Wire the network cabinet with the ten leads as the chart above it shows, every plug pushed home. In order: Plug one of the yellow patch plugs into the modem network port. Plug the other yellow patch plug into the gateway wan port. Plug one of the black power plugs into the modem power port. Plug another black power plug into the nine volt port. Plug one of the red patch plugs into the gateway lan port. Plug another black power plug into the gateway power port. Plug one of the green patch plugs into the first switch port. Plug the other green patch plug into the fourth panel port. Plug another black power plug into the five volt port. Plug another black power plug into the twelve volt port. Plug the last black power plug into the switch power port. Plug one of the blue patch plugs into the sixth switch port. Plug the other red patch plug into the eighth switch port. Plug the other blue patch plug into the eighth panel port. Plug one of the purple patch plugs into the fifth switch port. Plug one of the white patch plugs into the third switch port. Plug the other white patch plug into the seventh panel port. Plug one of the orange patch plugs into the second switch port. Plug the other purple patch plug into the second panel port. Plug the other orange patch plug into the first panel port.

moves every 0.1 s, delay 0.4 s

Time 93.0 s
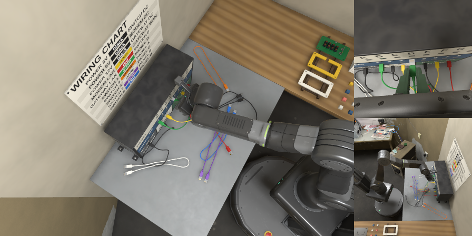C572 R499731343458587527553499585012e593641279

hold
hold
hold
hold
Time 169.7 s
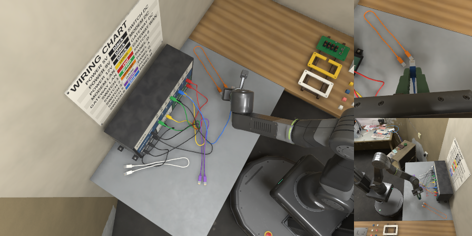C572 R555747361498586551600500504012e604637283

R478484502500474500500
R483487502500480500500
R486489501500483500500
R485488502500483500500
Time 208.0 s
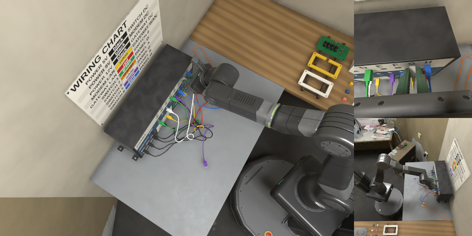C572 R507731366447577535553498584012e596642288

hold
R500499500500500500511
hold
hold
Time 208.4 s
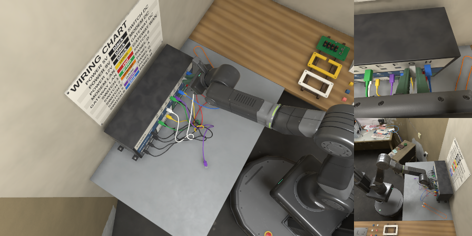C572 R507731366446576536553498584012e597641288

hold
R504495497
R510489494
R521486491500498500484
R535488488500495500500
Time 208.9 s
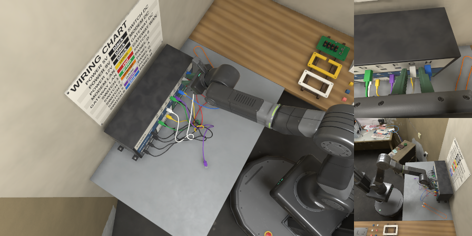C572 R507731366446576536554498584023e596642288

R538493489500492499500
R530499492500488498500
R521504495500485498500
R518503496500484499500
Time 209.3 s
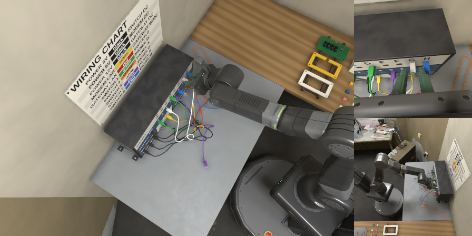C572 R513727363445576535552498586023e604637284

R521503496500480498500
R525504495500474497500
R527504494501469497500
R526504494501467498500
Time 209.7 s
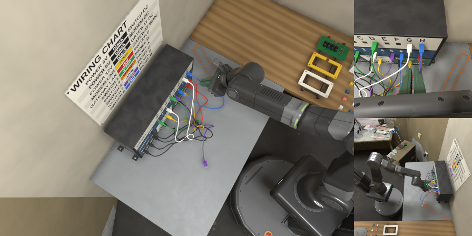C572 R526727360440577523532497595004e612634284

R525505495501467498500
R524506496502468498500
R523507497502468498500
R522509498502468498500
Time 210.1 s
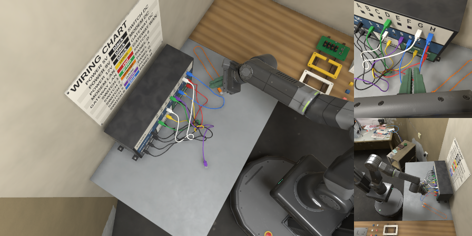C572 R535728358438579502496495600004e615635290

R520511501502467498500
R518513503503467499500
R514516506503468499500
R511518508503468499500
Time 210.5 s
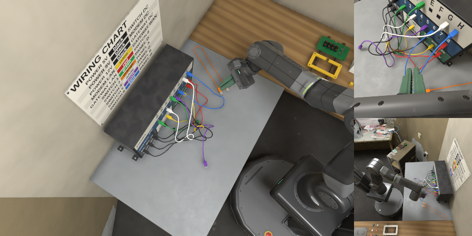C572 R545731356446580475451493587004e613639299

R506520510503468500500
R502520512503469501500
R499521514503469501500
R496522516502468501500
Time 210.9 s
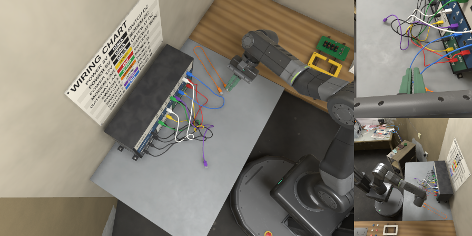C572 R552739359467583455413491548004e607647310

R494525518502469501500
R494527519502472501500
R494529518502479501500
R495532517501488501500
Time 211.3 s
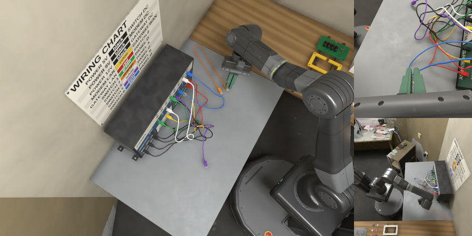C572 R552748365489584448401489502004e596660320

R497531512501495501525
R499526506
R500516501
hold
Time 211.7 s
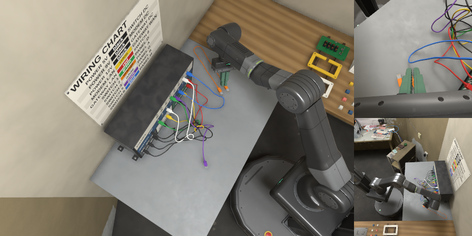C572 R550759373504585448405488472004e587675328

hold
R500499499
hold
hold
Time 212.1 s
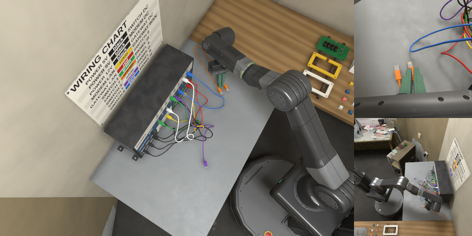C572 R549769375505586449406488470028e586679330

hold
R501506499500501500500
R501514498
R501518498500502500500
R501515498
R502509499501501500500
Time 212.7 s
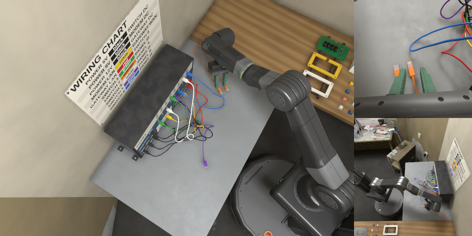C572 R549769375505586449405488470029e585680330

hold
hold
R500499499500500500472
hold
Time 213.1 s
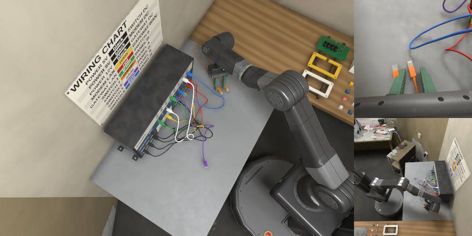C572 R549776375504586449405488472029e585682331

hold
hold
hold
hold
hold
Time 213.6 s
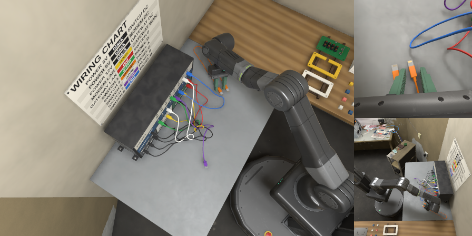C572 R549776375504586449405488472020e585682331

hold
R501490498
R502478496
R502463491
R501453485
R499449478500503500500
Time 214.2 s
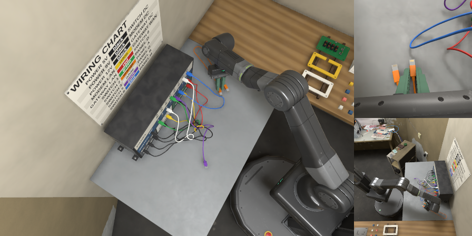C572 R549775375504586449405488472012e585681331

R497451473500507500500
R496458471500517500500
R496466472499527500500
R496472475499532500500
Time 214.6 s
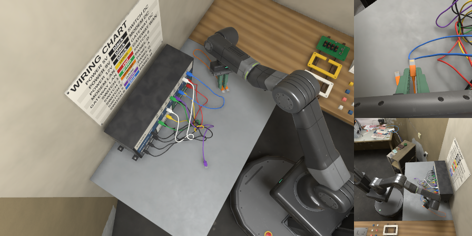C572 R549757369503586449404488474012e589668323

R495476477500533500500
R492477476500532500500
R489477475500532500500
R482476473500531500500
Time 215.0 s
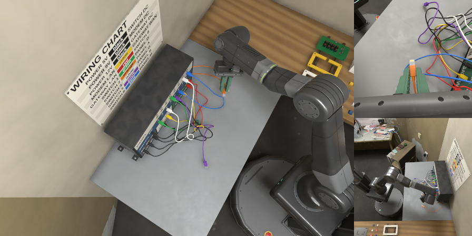C572 R547742357486586451401488508012e598652312

R476476470500530500500
R472480472500530500500
R471485477500531500500
R473490483500532500500
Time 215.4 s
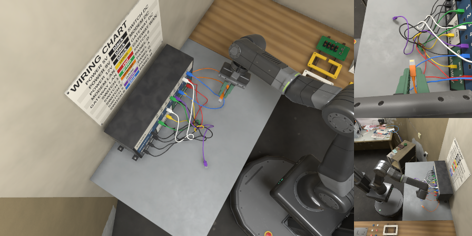C572 R542732347465586463416488553012e608640297

R475493487500532501500
R477495489501532501500
R478496490501532500500
R482496491500526500500
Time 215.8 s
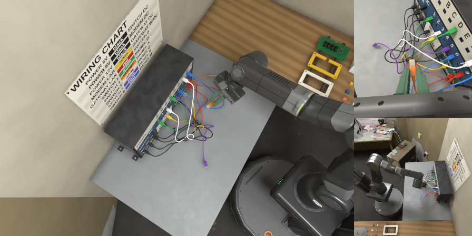C572 R528725336452586486454489588012e612634283

R486497493500520500500
R489498495500517500500
R489498495500517500500
R488498495500517500500
